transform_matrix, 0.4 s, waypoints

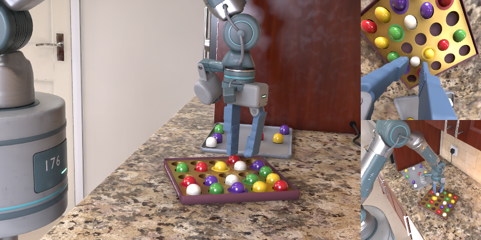R 562 63 51, -1 0 -100, -93 38 1, 29. Camera 727 -976 361, -26 94 -23, 96 27 2
matrix: -0.376 -0.927 -0.009 0.562 -0.927 0.376 0.001 0.063 0.002 0.009 -1.000 0.051; gripper: 0.029

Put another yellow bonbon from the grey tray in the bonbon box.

matrix: -0.638 -0.770 -0.008 0.549 -0.770 0.638 0.003 0.093 0.003 0.008 -1.000 0.075
